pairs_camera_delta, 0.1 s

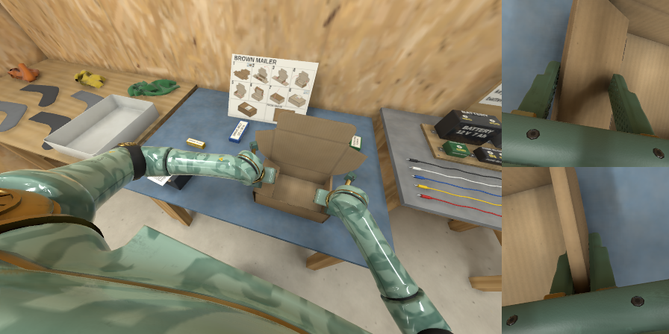R 278 121 624, 16 14 98, 95 26 -19, 9. L 55 38 632, 33 17 93, 92 15 -36, 50. Base. Camera 598, 0 -60 -80

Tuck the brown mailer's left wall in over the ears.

R: position x=+0 y=+1 z=+2 grip=-9 | L: position x=-1 y=-1 z=+0 rotation rx=+0.0 ry=-0.7 rz=-0.1 grip=-1 | base forward=+0 left=+0 turn_left=+0.0
